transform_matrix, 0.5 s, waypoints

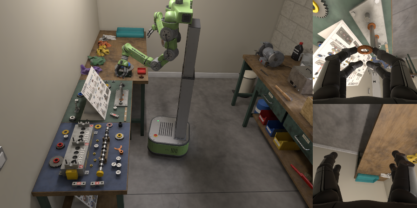R 281 -569 1113, 17 -34 -93, 88 47 -1, 126, tips 18 -74 147, 18 74 147, -18 74 147, -18 -74 147. L 484 208 992, 16 54 -83, -96 29 0, 33, tips 19 24 146, 18 -25 147, -18 -12 143, -18 12 143. Base. Camera -6 1998 2023, 7 -81 -58, -99 -12 5
right matrix: -0.435 0.884 0.172 0.281 0.817 0.467 -0.337 -0.569 -0.378 -0.006 -0.926 1.113; gripper: 0.126; thumb: 0.018 -0.074 0.147; index: 0.018 0.074 0.147; middle: -0.018 0.074 0.147; ring: -0.018 -0.074 0.147
left matrix: -0.236 -0.958 0.160 0.484 -0.791 0.285 0.541 0.208 -0.565 0.001 -0.825 0.992; gripper: 0.033; thumb: 0.019 0.024 0.146; index: 0.018 -0.025 0.147; middle: -0.018 -0.012 0.143; ring: -0.018 0.012 0.143
base: 0.000 0.000 0.000

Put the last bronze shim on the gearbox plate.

right matrix: -0.435 0.884 0.171 0.282 0.818 0.467 -0.335 -0.570 -0.377 -0.006 -0.926 1.112
left matrix: -0.141 -0.984 0.108 0.474 -0.789 0.178 0.588 0.208 -0.598 -0.003 -0.802 0.896; gripper: 0.018; thumb: 0.019 0.016 0.144; index: 0.018 -0.012 0.143
